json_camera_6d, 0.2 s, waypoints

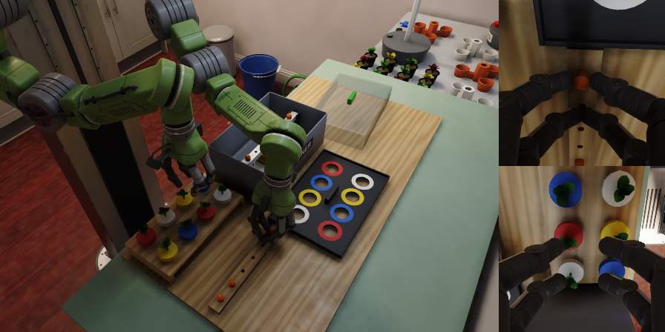R -129 35 829, 3 70 71, -82 -39 43, 29, tips 18 -22 146, 18 23 146, -18 23 146, -18 -23 147. L 45 158 877, -8 81 57, 82 38 -42, 12, tips 18 13 146, 18 -15 146, -18 -6 146, -18 6 146. Base. Camera 774, -3 -71 -71
{"right": {"position": [-0.129, 0.035, 0.829], "rotation": [-0.575, 0.595, -0.562, -0.817, -0.389, 0.425], "gripper": 0.029, "thumb": [0.018, -0.022, 0.146], "index": [0.018, 0.023, 0.146], "middle": [-0.018, 0.023, 0.146], "ring": [-0.018, -0.023, 0.147]}, "left": {"position": [0.045, 0.158, 0.877], "rotation": [0.566, -0.436, 0.700, 0.820, 0.385, -0.423], "gripper": 0.012, "thumb": [0.018, 0.013, 0.146], "index": [0.018, -0.015, 0.146], "middle": [-0.018, -0.006, 0.146], "ring": [-0.018, 0.006, 0.146]}, "base": [0.000, 0.000, 0.000]}

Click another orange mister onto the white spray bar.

{"right": {"position": [-0.129, 0.035, 0.829], "rotation": [-0.575, 0.595, -0.562, -0.817, -0.389, 0.425], "gripper": 0.029, "thumb": [0.018, -0.022, 0.146], "index": [0.018, 0.022, 0.146], "middle": [-0.018, 0.023, 0.146], "ring": [-0.018, -0.022, 0.146]}, "left": {"position": [0.045, 0.135, 0.863], "rotation": [0.568, -0.433, 0.700, 0.819, 0.384, -0.427], "gripper": 0.000, "thumb": [0.018, 0.011, 0.145], "index": [0.018, -0.009, 0.144], "middle": [-0.018, 0.001, 0.143], "ring": [-0.018, 0.000, 0.143]}, "base": [0.000, 0.000, 0.000]}
